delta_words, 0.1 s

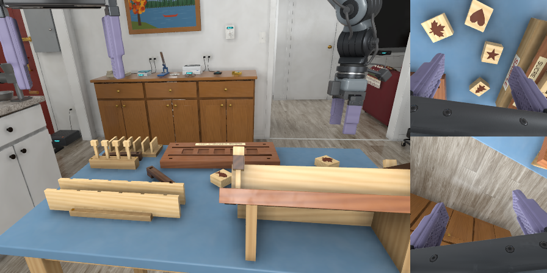R -163 37 324, 0 100 0, 89 0 46, 94. L 357 243 655, -6 99 -9, -14 -9 -99, 94. Base. Camera 1263, -2 37 93, 100 5 0

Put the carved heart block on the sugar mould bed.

R right 0 L left 2 down 21 away 6 tipnear 1 cw 16 tipright 1 B500500500
